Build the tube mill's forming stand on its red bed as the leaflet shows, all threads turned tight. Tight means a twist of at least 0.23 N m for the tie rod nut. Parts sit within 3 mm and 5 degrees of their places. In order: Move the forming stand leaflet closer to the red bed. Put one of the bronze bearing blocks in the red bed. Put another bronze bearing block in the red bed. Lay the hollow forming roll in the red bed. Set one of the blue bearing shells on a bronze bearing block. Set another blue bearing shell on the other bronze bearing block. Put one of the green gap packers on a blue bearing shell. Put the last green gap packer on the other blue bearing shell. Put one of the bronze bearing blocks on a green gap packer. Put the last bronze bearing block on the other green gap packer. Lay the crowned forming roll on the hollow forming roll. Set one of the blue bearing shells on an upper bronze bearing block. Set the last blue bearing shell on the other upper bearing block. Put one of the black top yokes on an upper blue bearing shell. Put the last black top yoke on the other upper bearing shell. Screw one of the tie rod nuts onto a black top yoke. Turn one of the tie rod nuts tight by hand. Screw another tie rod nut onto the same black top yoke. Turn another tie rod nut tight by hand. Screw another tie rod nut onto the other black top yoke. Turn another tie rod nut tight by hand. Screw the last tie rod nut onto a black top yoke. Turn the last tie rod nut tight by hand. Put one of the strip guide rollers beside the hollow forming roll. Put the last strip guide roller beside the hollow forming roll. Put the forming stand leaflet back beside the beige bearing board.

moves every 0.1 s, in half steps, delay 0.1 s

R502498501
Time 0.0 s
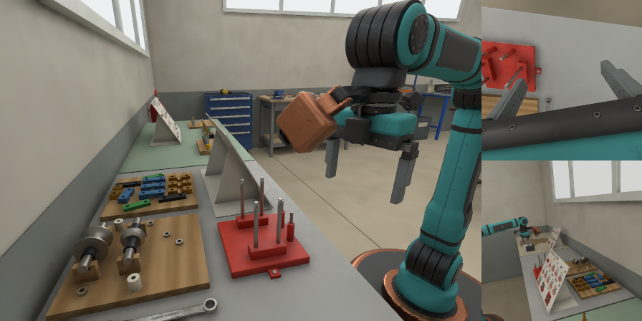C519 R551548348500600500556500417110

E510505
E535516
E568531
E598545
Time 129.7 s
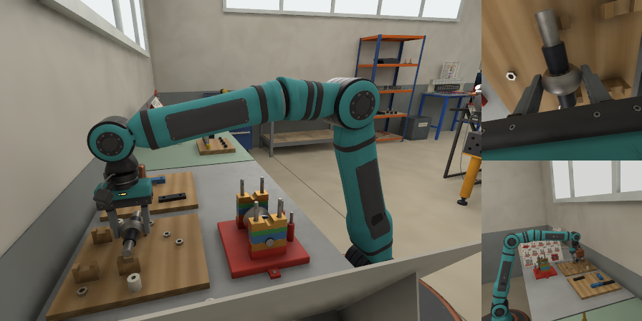C519 R435589374500600500403500475056

R558448507
R572458509
R594452512
R614446515
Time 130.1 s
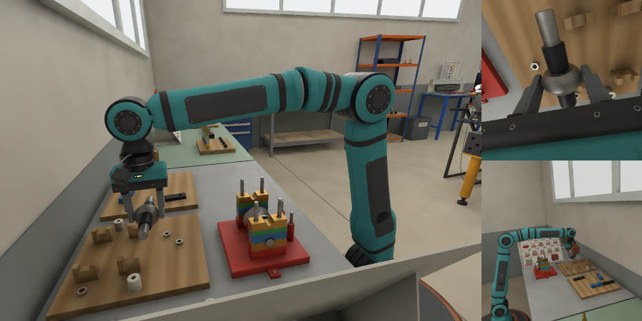C519 R446580376500600500403500475056

R625446518
R629450521
R631452522
R630454524
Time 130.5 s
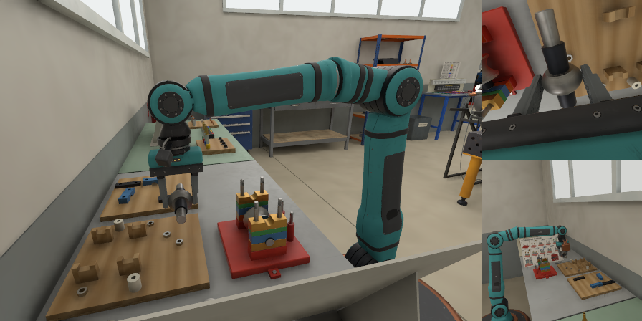C519 R467572379500600500403500475056

R630456524
R630460524
R628464523
R620470523
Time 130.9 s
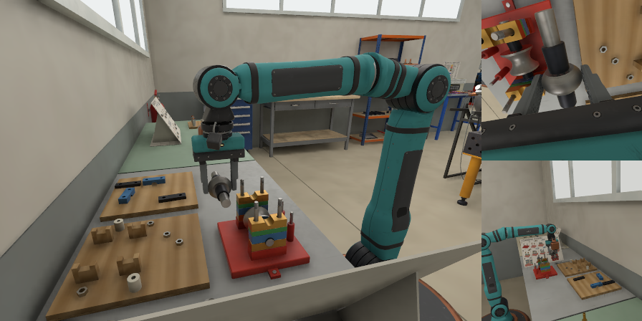C519 R490565383500600500403500475056

R602480520
R573496515
R546506508
hold
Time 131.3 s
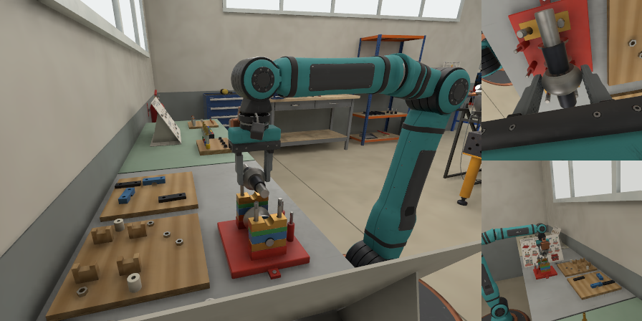C519 R508563386500600500403500475056

hold
hold
R502508501
R502526501
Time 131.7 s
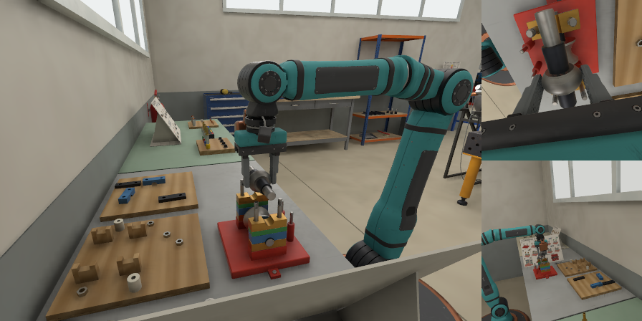C519 R511564387500600500403500475056

R499546502
R501554502
R502548501
R504534501
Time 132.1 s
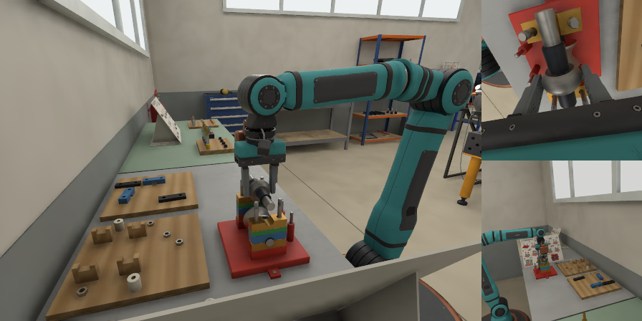C519 R510572387500600500403500475056

R502520501
R502516501
R502514501
R502512501
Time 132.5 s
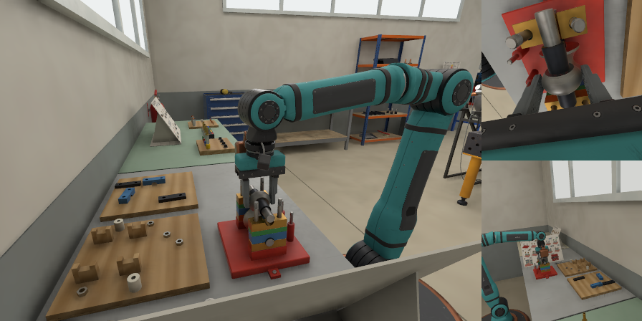C519 R510579387500600500403500475056

R502506501
hold
R502498501
hold
hold
R502492501
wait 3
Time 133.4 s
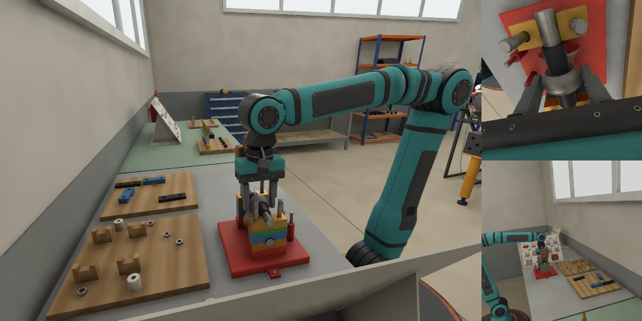C519 R510581387500600500403500475056

R502498501500500500510
R502498501500500500509
hold
hold
R502490501
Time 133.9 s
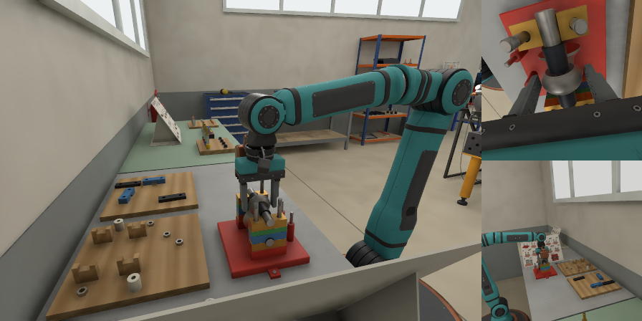C519 R510581387500600500403500475065

R502468501
R501440502
R499412502499498502500
R494406507499496502500
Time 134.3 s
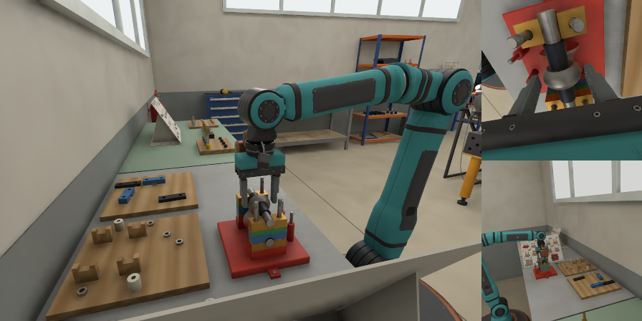C519 R510576387500600500403500475065

R483426518500492500500
R469458531500486500500
R455486541500480500500
R442502553500472500500
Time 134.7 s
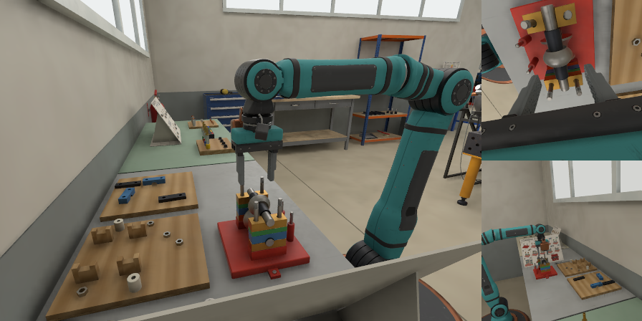C519 R508563389500600500405500470065

R425510569500464500500
R411518583502458501500
R403522589502456501500
R401526592502456501500
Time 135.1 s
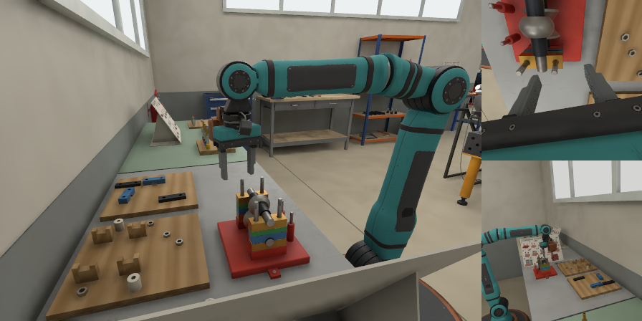C519 R495564400500600499413500451065

R402528592502454501500
R402528591502454501500
R403530591502454501500
R402530592501454501500
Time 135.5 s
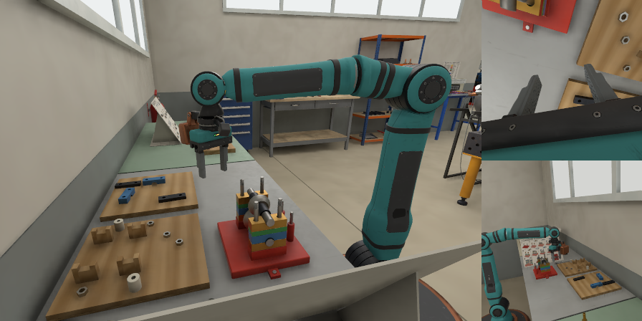C519 R477569416500600500430500429065

R401530591501454502500
R403530590501454502500
R402530589501454502500
R403530589501454502500
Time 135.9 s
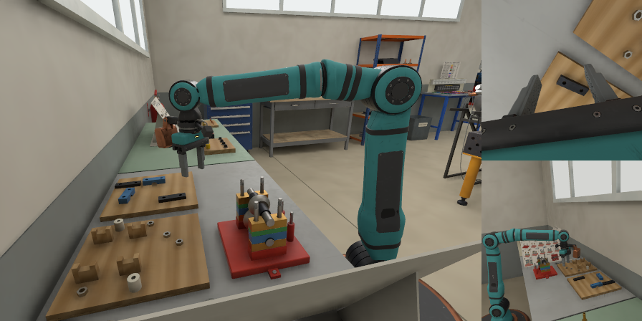C519 R459575432500600500452500412065

R400530589501454502500
R401530590501454502500
R403530589501454502500
R404528588500456500500
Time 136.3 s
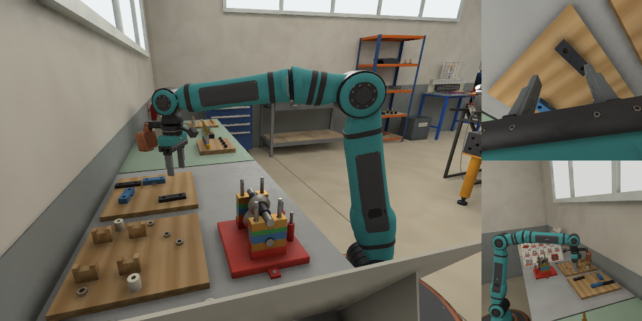C519 R441580448500600499479499402065

R405528588502456500500
R406530585502456500500
R412532580502460502500
R425532567500466502500
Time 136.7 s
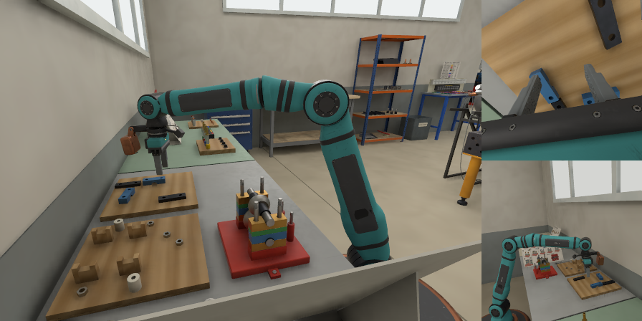C519 R424586464501600500507500400065

R447534549500474502500
R468532529502484502500
R485520513502492500500
R497506503
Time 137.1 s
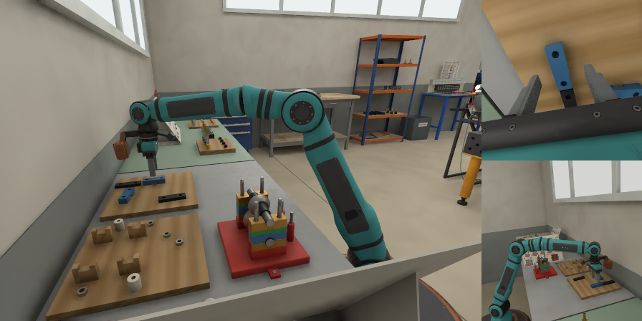C519 R413593474500600499524499403065

hold
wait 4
R503496497
hold
hold
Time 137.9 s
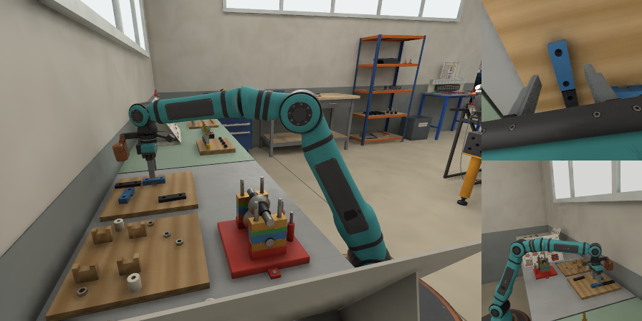C519 R412594475500600500526500403065

hold
R502496499499500502473
hold
hold
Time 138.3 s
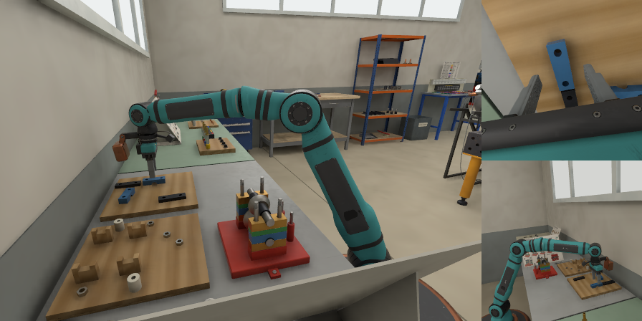C519 R412594475500600500526500403053

R502498499500500500500
hold
R502510499
R502522499
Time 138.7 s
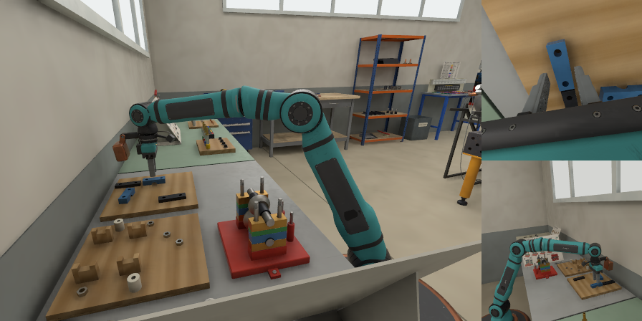C519 R412594475500600500526500403038

R502530499
R501528498
R502518499
hold
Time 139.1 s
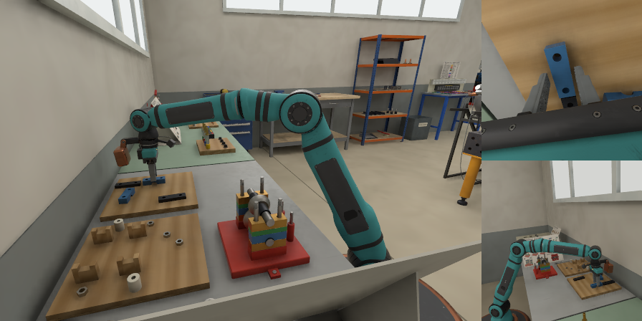C519 R412599474500600500526500403038

hold
hold
R502496499500500500462
hold
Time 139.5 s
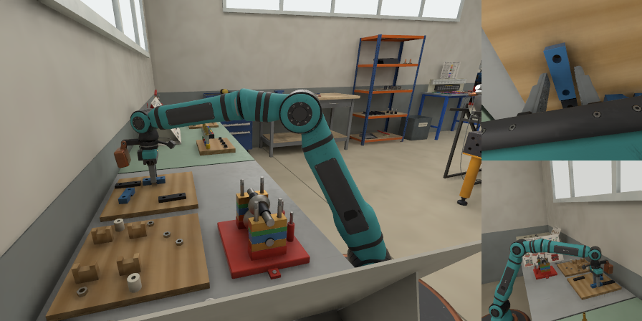C519 R412600475500600500526500403035

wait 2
R502488499
R502468499
R508448492
R525434476
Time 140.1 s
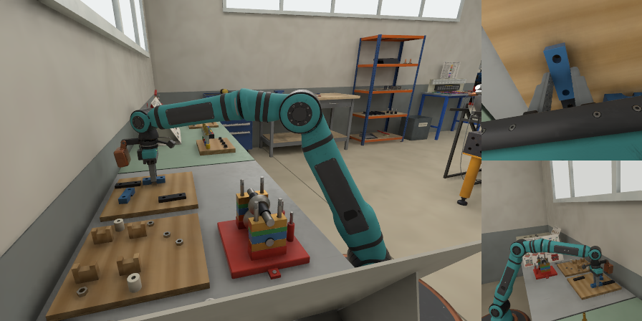C519 R412599474500600500526500403028

R547432454
R567436433
R581442420
R587448413
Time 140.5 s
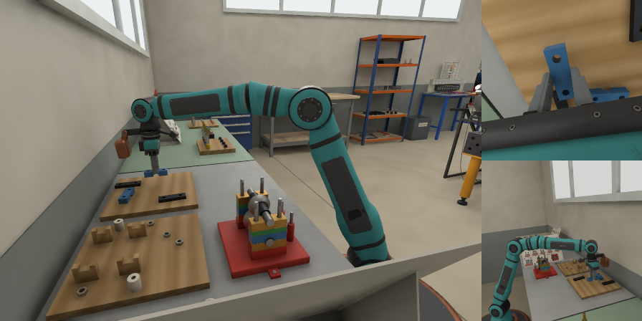C519 R419588468500600500526500403028

R590452410
R590452410
R590452410
R590452410
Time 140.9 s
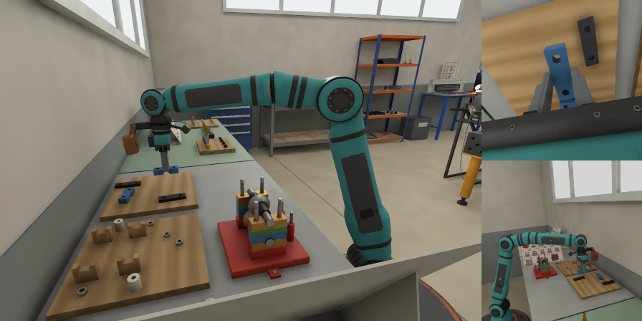C519 R434580452500600500526500403028

R592454408
R592454409
R592452408
R590454408
